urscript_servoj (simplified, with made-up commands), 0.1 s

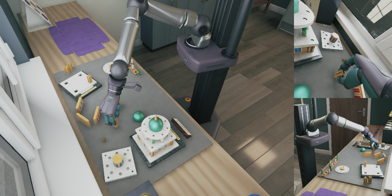R joints 9 70 61 82 -79 30 23, 602 325 61, 0 0 -100, 65 76 0, 13, tips 15 30 124, 24 57 126, 7 59 125, -10 40 59, -21 40 54. Torso joints 657. Base. Camera 603 901 798, -18 -66 -73, -96 27 -1
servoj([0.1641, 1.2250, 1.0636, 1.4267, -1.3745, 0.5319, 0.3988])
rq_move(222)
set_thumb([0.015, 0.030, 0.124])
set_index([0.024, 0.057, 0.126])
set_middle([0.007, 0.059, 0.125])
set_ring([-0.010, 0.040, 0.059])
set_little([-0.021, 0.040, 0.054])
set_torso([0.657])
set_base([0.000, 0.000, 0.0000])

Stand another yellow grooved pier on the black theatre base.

servoj([0.2162, 1.1869, 1.1304, 1.4230, -1.3061, 0.5997, 0.3314])
rq_move(255)
set_thumb([0.017, 0.042, 0.121])
set_index([0.022, 0.050, 0.124])
set_middle([0.006, 0.053, 0.123])
set_ring([-0.010, 0.041, 0.057])
set_little([-0.021, 0.041, 0.053])
set_torso([0.655])
